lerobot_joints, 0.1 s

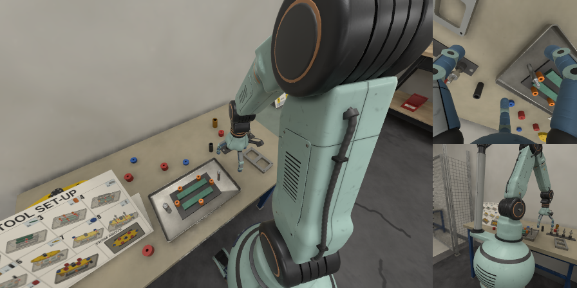R joints 22 10 129 5 34 -126, 324 -132 127, 1 0 -100, -17 99 0, 128, tips 0 -72 147, 62 36 147, -62 36 147. Torso joints 287. Base. Camera 35 166 694, 53 -37 -77, -57 -82 0
{"j1.pos": 21.9, "j2.pos": 9.6, "j3.pos": 129.5, "j4.pos": 5.2, "j5.pos": 33.7, "j6.pos": -125.6, "grip.pos": 90, "thumb_x.pos": 0.0, "thumb_y.pos": -72.2, "thumb_z.pos": 146.8, "index_x.pos": 62.0, "index_y.pos": 35.5, "index_z.pos": 146.8, "middle_x.pos": -62.3, "middle_y.pos": 35.7, "middle_z.pos": 146.6, "t1.pos": 287.1, "forward.pos": 0.0, "left.pos": 0.0, "turn_left.pos": 0.0}

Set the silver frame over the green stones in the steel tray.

{"j1.pos": 29.4, "j2.pos": 11.3, "j3.pos": 128.0, "j4.pos": 5.9, "j5.pos": 34.0, "j6.pos": -133.2, "grip.pos": 90, "thumb_x.pos": 0.0, "thumb_y.pos": -72.0, "thumb_z.pos": 147.0, "index_x.pos": 62.4, "index_y.pos": 35.7, "index_z.pos": 146.7, "middle_x.pos": -62.6, "middle_y.pos": 35.6, "middle_z.pos": 146.7, "t1.pos": 287.1, "forward.pos": 0.0, "left.pos": 0.0, "turn_left.pos": 0.0}
